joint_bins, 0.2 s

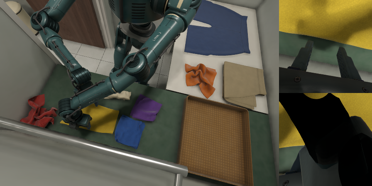R joints 68 17 -89 85 56 -74 55, 508 -9 844, 26 8 -96, 29 -96 0, 48. L joints 79 -6 -107 32 86 -67 -120, 627 27 842, 20 7 -98, -29 96 1, 47. Torso joints 420. Base. Camera 571 290 1530, -33 -13 -93, -48 88 5

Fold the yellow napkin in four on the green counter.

128 128 128 128 128 128 128 110 128 128 128 127 128 128 127 109 128 128 128 128
